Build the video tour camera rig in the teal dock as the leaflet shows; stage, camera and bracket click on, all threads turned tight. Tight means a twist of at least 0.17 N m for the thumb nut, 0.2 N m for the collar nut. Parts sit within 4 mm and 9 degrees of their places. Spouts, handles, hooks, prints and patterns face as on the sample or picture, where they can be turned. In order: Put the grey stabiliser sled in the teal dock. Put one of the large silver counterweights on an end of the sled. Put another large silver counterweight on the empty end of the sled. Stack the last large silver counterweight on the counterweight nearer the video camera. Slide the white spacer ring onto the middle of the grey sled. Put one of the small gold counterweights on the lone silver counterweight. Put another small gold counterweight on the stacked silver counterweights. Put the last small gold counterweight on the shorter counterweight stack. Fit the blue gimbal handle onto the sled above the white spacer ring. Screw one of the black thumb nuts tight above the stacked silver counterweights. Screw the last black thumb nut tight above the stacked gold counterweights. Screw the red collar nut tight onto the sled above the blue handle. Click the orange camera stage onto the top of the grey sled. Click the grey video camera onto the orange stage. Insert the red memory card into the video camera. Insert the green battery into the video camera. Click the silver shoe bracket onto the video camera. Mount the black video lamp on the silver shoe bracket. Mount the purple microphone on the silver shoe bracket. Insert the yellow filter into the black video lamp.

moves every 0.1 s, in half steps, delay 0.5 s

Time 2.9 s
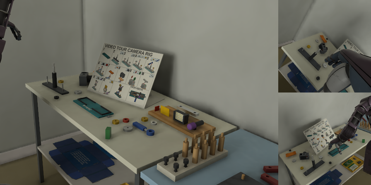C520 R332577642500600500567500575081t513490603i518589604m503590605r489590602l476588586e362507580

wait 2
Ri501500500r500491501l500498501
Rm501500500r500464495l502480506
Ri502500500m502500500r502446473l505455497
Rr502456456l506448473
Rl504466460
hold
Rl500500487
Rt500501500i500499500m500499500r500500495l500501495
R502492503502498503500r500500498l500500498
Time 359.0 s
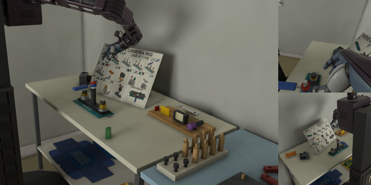C520 R455597630449582474455500589028t513511604i513567605m505537562r492534556l482533550e468529570

R498550501e499552498
R498546501e499548498
R496544500e499544498
R496540500e499540498
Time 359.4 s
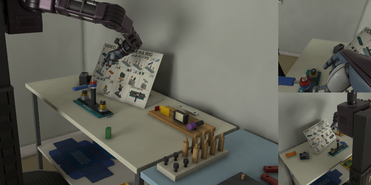C520 R455605630449582474455500589028t513511604i513567605m505537562r492534556l482533550e468537569

R497536499e501536497
R498538501e502540499
R498542501e501544497
R498540501e500544496
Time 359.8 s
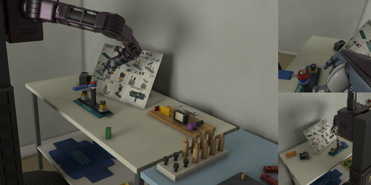C520 R455615630449582474455500589028t513511604i513567605m505537562r492534556l482533550e468547569

R498528501e500534496
R497514499
hold
hold
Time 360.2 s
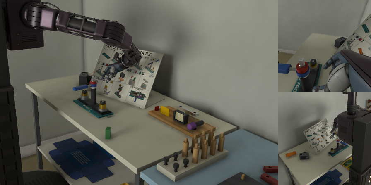C520 R455623630449582474455500589028t513511604i513567605m505537562r492534556l482533550e469555569

hold
hold
R496490500495508508500
R493480497491516517500
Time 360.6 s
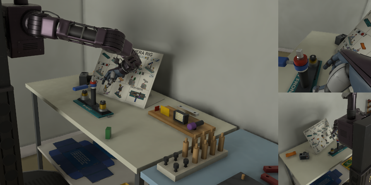C520 R455629630449582474455500589028t513511604i513567605m505537562r492534556l482533550e469562569

R491478493491522524500
R492480491490524527500
R490482492490526530500
R490484492489526532500e490520468
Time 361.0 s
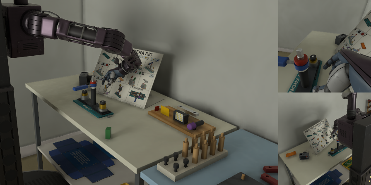C520 R455629630448581474455500589028t513511604i513567605m505537562r492534556l482533550e469562569

R490484492491526531500e487528463
R492484491493528532500e484536461
R489484490495528531500e481530457
R489488490496526533500e478534460
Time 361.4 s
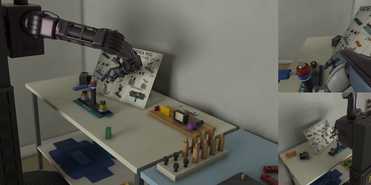C520 R453624629432570478469500595028t513511604i513567605m505537562r492534556l482533550e468562566

R489492490497524530500e480530463
R490496492499522526500e481528469
R494498494500514516500e488516479
hold
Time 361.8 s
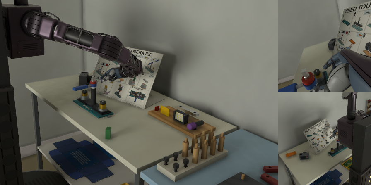C520 R452621627416552489487500599028t513511604i513567605m505537562r492534556l482533550e466567560

hold
hold
R488508503
R476514503e490518492
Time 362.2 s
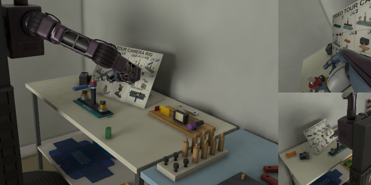C520 R450619626406535502502500600028t513511604i513567605m505537562r492534556l482533550e462573552

R469520502e484528489
R468520501500502500500e483528487
R469520500e486522488
R472518500t500506500i500495500e487520489
R482512501
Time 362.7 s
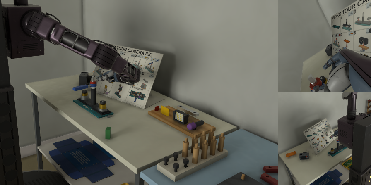C520 R449619626406534503503500600028t513511604i513567605m505537562r492534556l482533550e461574551

Ri500495500
Rt500504500i500495500
Rt500504500i500495500
Rt500499500i500495500
